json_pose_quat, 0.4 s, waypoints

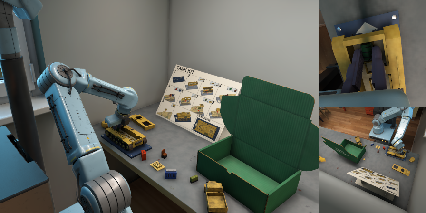R 387 417 52, 0 43 -90, 100 0 0, 15. Camera -233 -529 663, 62 67 -41, 73 -68 1
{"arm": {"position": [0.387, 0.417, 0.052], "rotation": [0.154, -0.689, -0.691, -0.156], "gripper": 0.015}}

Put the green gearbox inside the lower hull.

{"arm": {"position": [0.388, 0.418, 0.053], "rotation": [0.154, -0.690, -0.691, -0.152], "gripper": 0.030}}
